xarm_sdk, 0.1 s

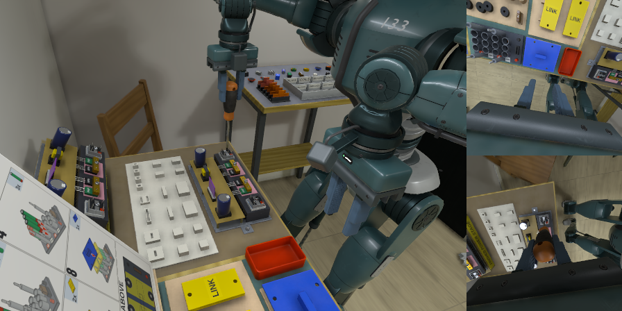R 344 -161 220, 0 1 -100, -100 -7 0, 32. L 329 275 216, 0 0 -100, 0 -100 0, 34. Base. Camera 609 520 534, -32 -76 -56, -94 35 6
right.set_servo_cartesian([344.0, -161.3, 220.5, 180.0, 0.3, -85.7])
right.set_gripper_position(250)
left.set_servo_cartesian([328.6, 274.8, 216.0, -179.9, 0.0, 0.3])
left.set_gripper_position(266)
base.move(0.0, 0.0, 0.0)

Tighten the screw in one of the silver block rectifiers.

right.set_servo_cartesian([344.0, -161.2, 218.5, 180.0, 0.3, -113.0])
right.set_gripper_position(153)
left.set_servo_cartesian([328.6, 274.8, 216.1, -179.9, 0.1, 0.3])
base.move(-0.2, -0.1, 0.0)
